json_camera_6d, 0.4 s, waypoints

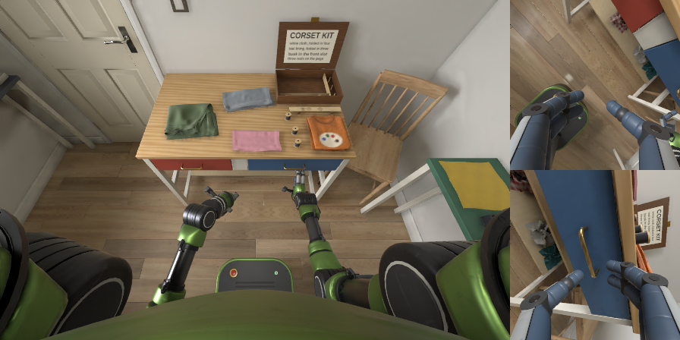R 223 33 1029, 9 -68 73, 15 -72 -68, 32, tips 0 -25 146, 12 24 146, -12 25 147. L -114 146 818, 1 24 97, 72 -68 16, 32, tips 0 25 145, 12 -24 146, -12 -24 146. Base. Head 0 60. Camera 1647, 0 -50 -87
{"right": {"position": [0.223, 0.033, 1.029], "rotation": [-0.985, -0.171, -0.033, 0.147, -0.716, -0.682], "gripper": 0.032, "thumb": [0.000, -0.025, 0.146], "index": [0.012, 0.024, 0.146], "middle": [-0.012, 0.025, 0.147]}, "left": {"position": [-0.114, 0.146, 0.818], "rotation": [-0.695, -0.697, 0.177, 0.719, -0.676, 0.163], "gripper": 0.032, "thumb": [0.000, 0.025, 0.145], "index": [0.012, -0.024, 0.146], "middle": [-0.012, -0.024, 0.146]}, "base": [0.000, 0.000, 0.000], "head": [-0.001, 1.048]}

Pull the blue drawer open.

{"right": {"position": [0.219, 0.037, 1.044], "rotation": [-1.000, -0.008, 0.000, 0.006, -0.744, -0.668], "gripper": 0.033, "thumb": [0.000, -0.026, 0.145], "index": [0.012, 0.025, 0.147], "middle": [-0.012, 0.024, 0.147]}, "left": {"position": [-0.114, 0.146, 0.818], "rotation": [-0.695, -0.697, 0.177, 0.719, -0.676, 0.163], "gripper": 0.032, "thumb": [0.000, 0.025, 0.145], "index": [0.012, -0.024, 0.146], "middle": [-0.012, -0.024, 0.147]}, "base": [0.000, 0.000, 0.000], "head": [0.001, 1.047]}
